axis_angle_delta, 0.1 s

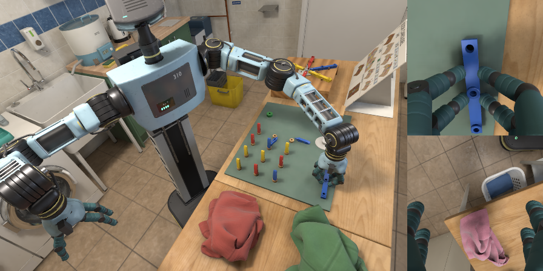R 360 -442 257, 0 0 -100, 0 100 0, 112, tips 19 -66 131, 19 66 131, -19 66 131, -19 -66 131. L 599 280 24, 0 0 -100, 92 39 0, 10, tips 19 9 130, 19 -17 131, -19 -14 131, -19 12 130. Base. Camera 802 -257 776, -66 32 -68, 58 79 -19

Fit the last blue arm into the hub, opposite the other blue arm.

right position: 0.1 0.0 0.0; index: 0.0 0.0 0.0; middle: 0.0 0.0 0.0
left position: 0.1 0.0 -0.2; rotation: -0.06 -1.00 0.01 0.3; gripper: 0.0; thumb: 0.0 -1.4 -0.7; index: 0.0 2.6 -1.3; middle: 0.0 2.5 -1.3; ring: 0.0 -2.3 -1.2
base: 0.0 0.0 0.0
